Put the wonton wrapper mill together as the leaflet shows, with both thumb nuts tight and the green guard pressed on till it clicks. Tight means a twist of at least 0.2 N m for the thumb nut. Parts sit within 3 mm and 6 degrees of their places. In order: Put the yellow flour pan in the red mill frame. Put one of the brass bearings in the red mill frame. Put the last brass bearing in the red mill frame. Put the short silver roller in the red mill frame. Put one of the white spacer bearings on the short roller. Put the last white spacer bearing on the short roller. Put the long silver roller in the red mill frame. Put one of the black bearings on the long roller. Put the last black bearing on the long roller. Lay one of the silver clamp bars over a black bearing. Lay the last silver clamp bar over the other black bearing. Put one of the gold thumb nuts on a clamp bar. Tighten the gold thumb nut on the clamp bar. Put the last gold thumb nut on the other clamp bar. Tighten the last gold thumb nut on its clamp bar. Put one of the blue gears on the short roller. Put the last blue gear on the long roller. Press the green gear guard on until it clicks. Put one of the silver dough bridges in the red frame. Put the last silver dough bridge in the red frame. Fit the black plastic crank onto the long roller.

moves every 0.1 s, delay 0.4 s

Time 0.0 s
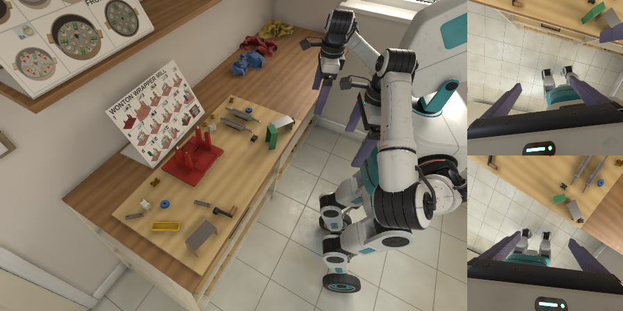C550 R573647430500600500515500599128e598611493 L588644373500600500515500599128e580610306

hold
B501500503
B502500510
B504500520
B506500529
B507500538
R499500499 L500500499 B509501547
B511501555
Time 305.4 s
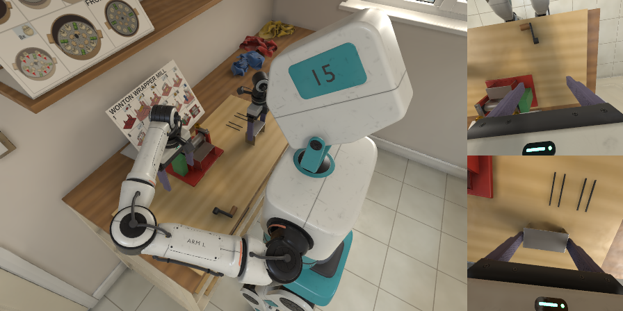C550 R526715460500600500550500587113e599631470 L454684374500600500449500414112e451627299

R526465504500506499500
R544472507499510499506
R556483508499513500500
R558493508500514499500
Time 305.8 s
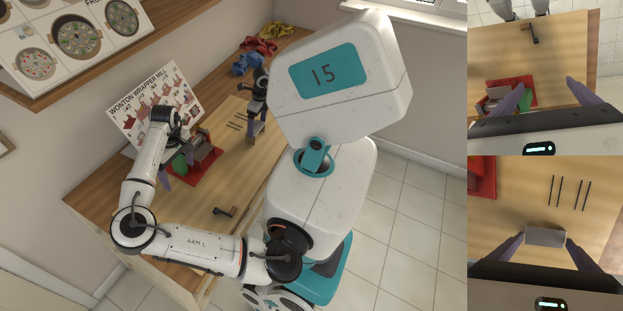C550 R527706460500600500552500586113e603630468 L454684374500600500449500414112e451627299

R546500506500512498500
R534503505500509498500e519533486
R528504504500507498500e519517486
R528504504500506498500e520507485
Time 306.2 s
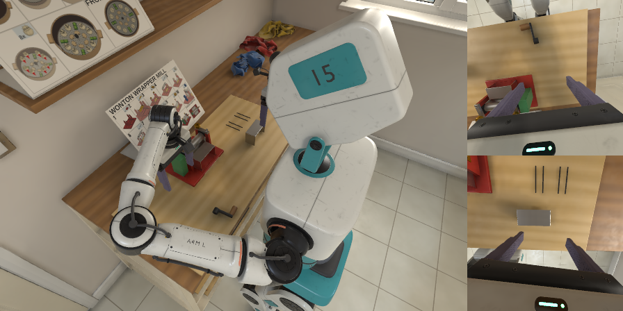C550 R547696463498600500565501576113e623651463 L455683374500600500449500414112e451627299

R530506505500507499500e525505480
R535509505500507499500e527507475
R531510504500506499500e522508477
R521510503500504499500e515508483
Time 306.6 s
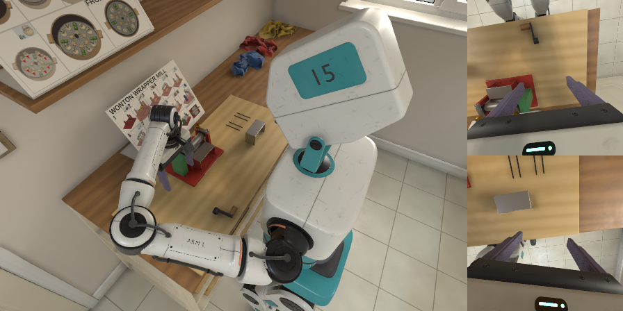C550 R562697465499600500574501567119e632662457 L454684374500600500449500414112e450627299

R511508502e509504490
R504506501e503502496
R501504500
hold
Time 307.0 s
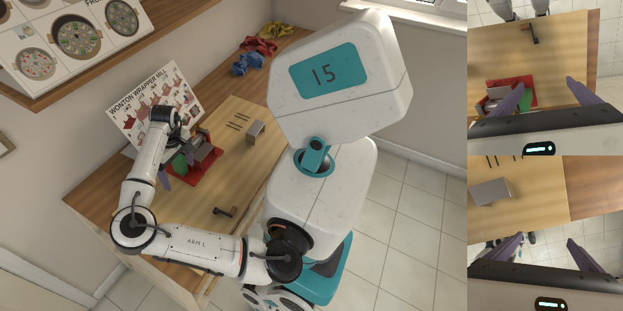C550 R576700467499600499580501560119e641666447 L455683374500600500449500414112e451627299

hold
R500500500
hold
hold
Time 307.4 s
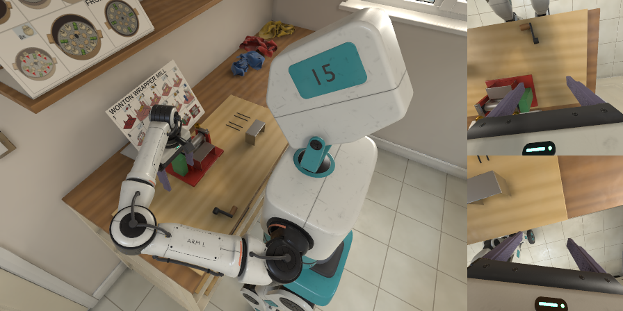C550 R578703468500600499581500559119e642666445 L454683374500600500449500414112e450627299

B500500501
B500500510
B500500525
L499500499 B500500540
B500500553
R499500500 L500500499 B500500562
R499500500 L500500499 B500500567
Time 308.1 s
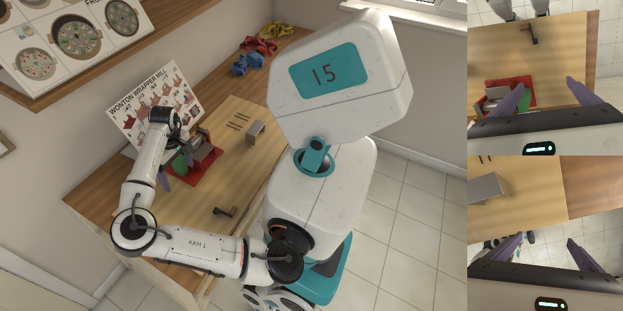C550 R573703468500600499579500562119e638666448 L453683370500600500452500412112e452627295

B500500567
B500500563
R500500500 B500500555
B500500543
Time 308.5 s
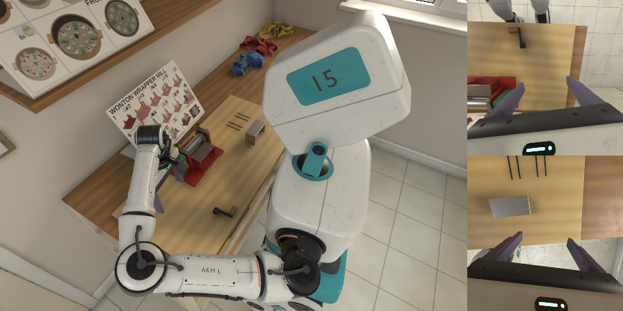C550 R549703467500600499566500575119e616666460 L449683348500600500469500405112e461627275

B500500529
R501500501 L500500501 B500500513
R502500501 L500500502
hold
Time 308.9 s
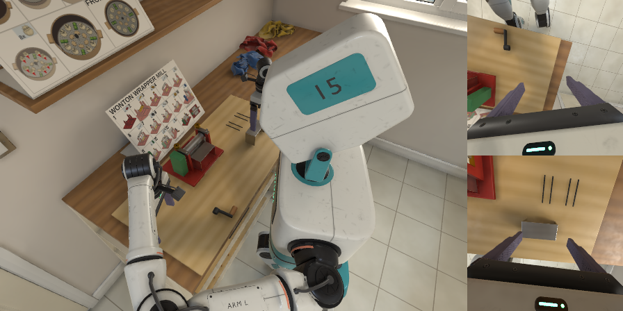C550 R526703462501600500552500585119e594666467 L449683328500600500486500401112e474627258

R500500500
hold
hold
hold
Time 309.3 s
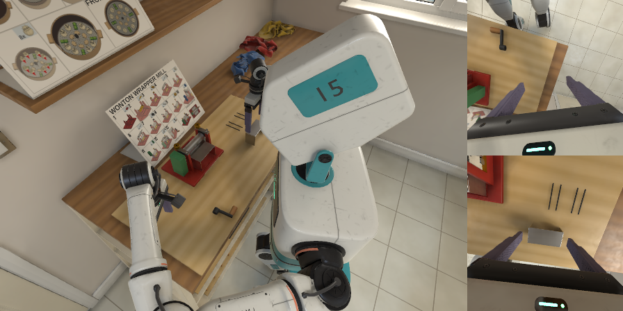C550 R524703461501600500550500587119e592666467 L449683326500600500488500401112e475627256

R500506500
R500513500
R500520500
R501524500
R501520500
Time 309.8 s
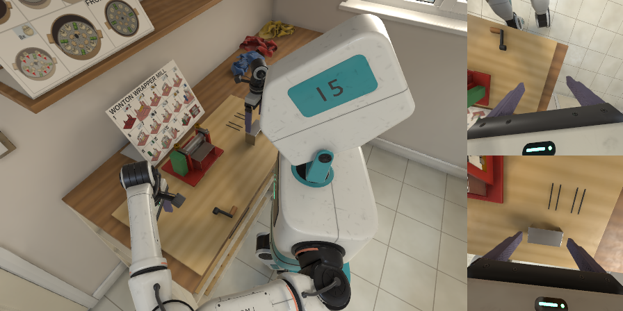C550 R524703461500600500550500587119e592666467 L449684326500600500488500401112e475627256

R500513500
R500508500
R500505500
hold
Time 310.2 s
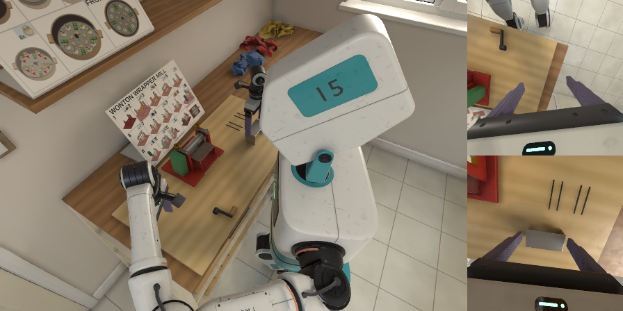C550 R524711461501600499550500587119e595668465 L449683326500600500488500401112e475627256

hold
R500500500501500501476
hold
R500500500500500500500
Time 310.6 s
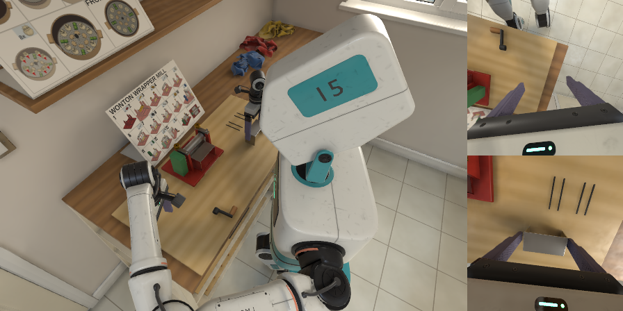C550 R524715461501600500550500587119e596668464 L449683326500600500488500401112e475627256

hold
hold
hold
hold
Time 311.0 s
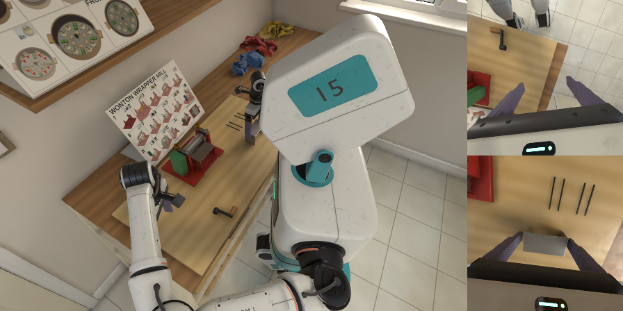C550 R524715461500600500550500587119e597669464 L449683326500600500488500401112e475627256

hold
R499493500
R496485502
R487476508
R476470513
R464476519
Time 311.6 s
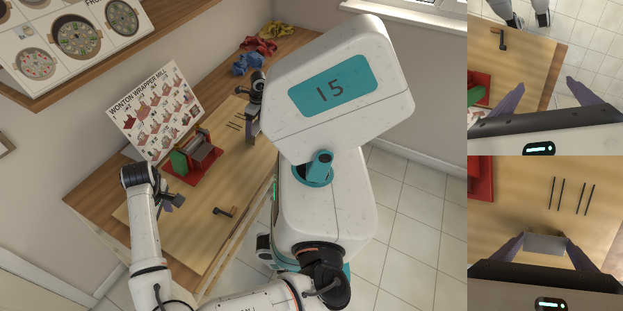C550 R524714461500600500550500587104e596669464 L449684326500600500488500401112e475627256

R455486522
R452493523
R450496522
R449498519501501501500
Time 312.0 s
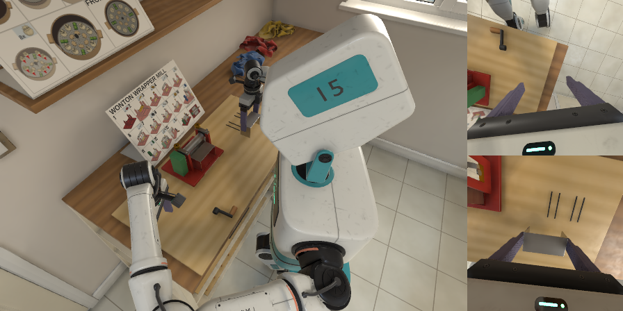C550 R514704467500600500550500587104e584662471 L449683326500600500488500401112e475627256

R448499516e456466501
R447500511e454463497
R447500505e452463491
R449501493500501501500e452467486
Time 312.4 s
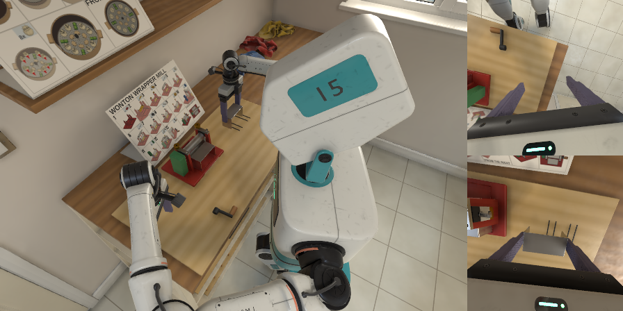C550 R492702476501600499551500586104e565648476 L449683326499600500488500401112e475627256

R453500481e455474483
R462501472e463479483
R471501468e472485485
R476501467
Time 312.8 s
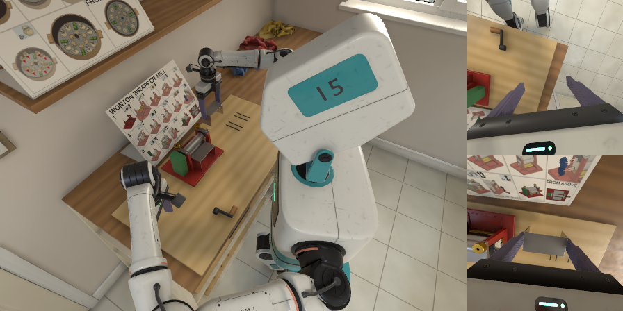C550 R469702478501600499551500586104e543632472 L449684326500600500488500401112e475627256

R479502467
R480502467
R481501468
R483501471
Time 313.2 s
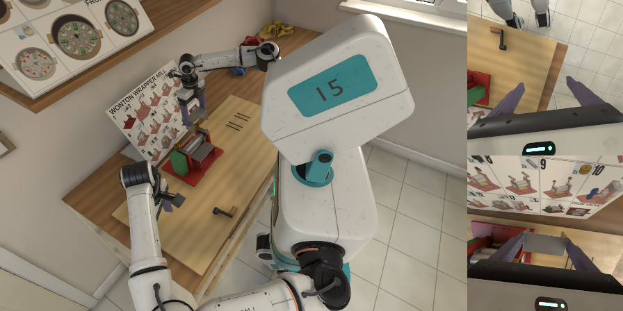C550 R454702464500600500552500586104e528625465 L449683326500600500488500401112e475627256

R485500475
R487501478
R489501480
R492501483
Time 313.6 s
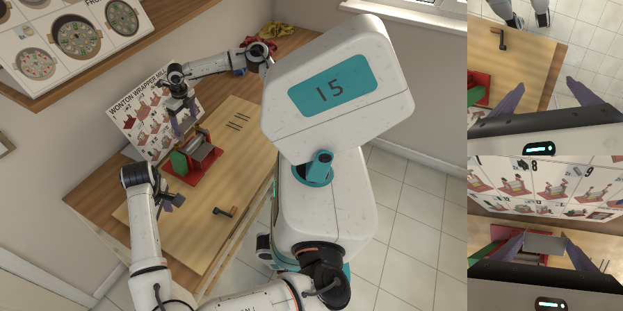C550 R446703450500600500552500586104e519622458 L449684326500600500488500401112e475627256

R495500487
R499501489
R503502490
R507502492
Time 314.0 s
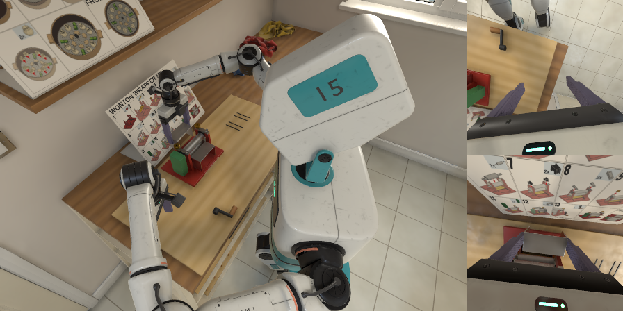C550 R441704441500600500552500586104e513622454 L449684326500600500488500401112e475627256

R509502494
R510503495e506502506
R510503496
R509506497
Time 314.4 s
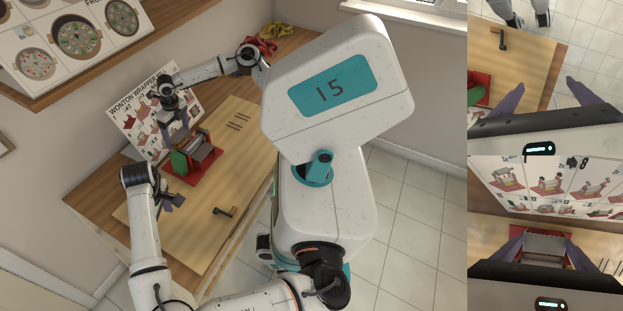C550 R442705437500600500552500586104e513621453 L449684326500600500488500401112e475627256

R506507497
R503506498
R501504499
R501502500
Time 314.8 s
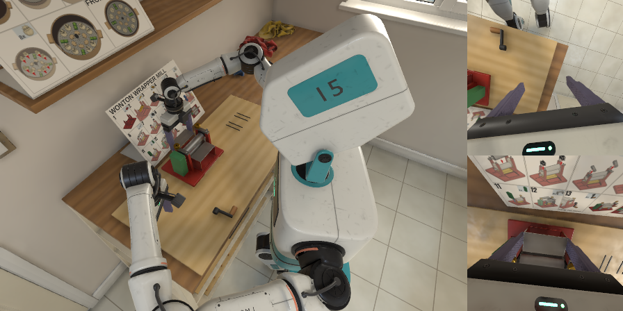C550 R446706435500600500551500586104e516621455 L449684326500600500488500401112e475627256

hold
hold
hold
hold
